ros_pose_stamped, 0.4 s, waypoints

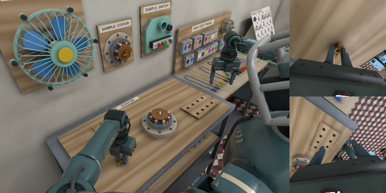R 369 -331 158, 0 0 -100, -71 -71 0, 84. L 424 245 28, 0 0 -100, -89 -46 0, 21. Base. Camera 39 463 642, 60 -54 -59, -67 -74 -1
right_pose: {position: {x: 0.3686, y: -0.3312, z: 0.1583}, orientation: {x: 0.924, y: -0.384, z: 0.000, w: 0.000}}
right_gripper: {position: 0.0844}
left_pose: {position: {x: 0.4241, y: 0.2447, z: 0.0279}, orientation: {x: 0.855, y: -0.518, z: -0.001, w: 0.000}}
left_gripper: {position: 0.0210}
base: {forward: 0.0000, left: 0.0000, turn_left: 0.000}

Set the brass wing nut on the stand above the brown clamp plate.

left_pose: {position: {x: 0.4257, y: 0.2339, z: 0.0616}, orientation: {x: 0.855, y: -0.518, z: -0.001, w: 0.000}}
left_gripper: {position: 0.0002}
